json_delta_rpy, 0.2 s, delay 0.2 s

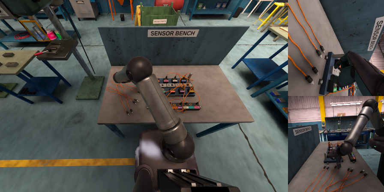R 569 187 98, -13 -59 -79, 95 -32 8, 11, tips 15 28 124, 15 65 125, 6 43 74, -10 40 66, -21 39 59. Base. Head 0 57. Camera 12 156 762, 54 0 -84, 0 -100 0

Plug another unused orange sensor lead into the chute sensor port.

{"arm": {"position": {"x": 0.8, "y": 0.9, "z": -17.0}, "rotation": {"roll": -0.9, "pitch": 1.6, "yaw": -1.2}, "grip": 0.12}}
